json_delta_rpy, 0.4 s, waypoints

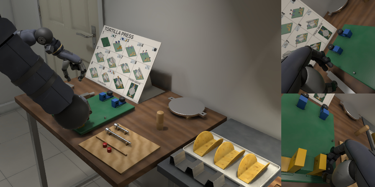R 409 -45 47, 0 1 -100, 96 -28 0, 16, tips 11 31 123, 23 58 124, 7 65 126, -9 41 58, -21 41 52. L 511 143 132, 0 0 -100, -89 45 0, 31, tips 15 -24 124, 24 -70 126, 6 -70 125, -10 -41 65, -22 -39 60. Base. Camera -103 -989 699, 59 66 -46, 75 -66 0

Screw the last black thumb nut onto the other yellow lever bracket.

{"right": {"position": {"x": -0.8, "y": -3.4, "z": -0.1}, "rotation": {"roll": -0.6, "pitch": -0.1, "yaw": -16.1}, "grip": 0.01, "thumb": {"thumb_x": 10.1, "thumb_y": 28.2, "thumb_z": -11.1}, "index": {"index_x": -1.7, "index_y": -9.4, "index_z": -3.9}, "middle": {"middle_x": -1.1, "middle_y": -17.9, "middle_z": -8.1}, "ring": {"ring_x": -1.0, "ring_y": 0.9, "ring_z": -0.7}, "little": {"little_x": 0.2, "little_y": 0.4, "little_z": -0.4}}, "left": {"position": {"x": -0.2, "y": -1.1, "z": 0.8}, "rotation": {"roll": 0.1, "pitch": 0.0, "yaw": 0.0}, "thumb": {"thumb_x": 0.2, "thumb_y": 0.3, "thumb_z": 0.2}, "index": {"index_x": 0.0, "index_y": 0.1, "index_z": 0.0}, "middle": {"middle_x": -0.2, "middle_y": -0.7, "middle_z": -0.2}, "ring": {"ring_x": 0.0, "ring_y": 0.0, "ring_z": 0.1}, "little": {"little_x": 0.2, "little_y": 0.2, "little_z": 0.1}}}
